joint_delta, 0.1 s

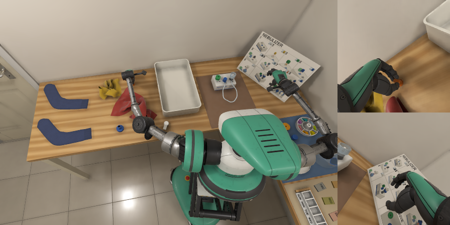R joints 73 73 -59 111 46 -47 37, 619 -309 1014, 44 -6 -90, 89 17 42, 46, tips 15 16 124, 24 77 125, 6 77 125, -10 40 66, -21 39 59. L joints 59 57 -23 53 55 -64 -2, 601 616 900, 0 0 -100, -95 -32 0, 7, tips 15 -33 124, 24 -55 125, 7 -56 126, -10 -40 66, -22 -39 60. Torso joints 219. Base. Camera -221 299 1997, 47 3 -88, 9 -100 1

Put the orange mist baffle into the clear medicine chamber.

R499501500500499501501499t500500500i500500500m500500500r500500499l500500500 L523520477527512481517497t500498500i500502500m500501500r500500499l500500500 B500500500
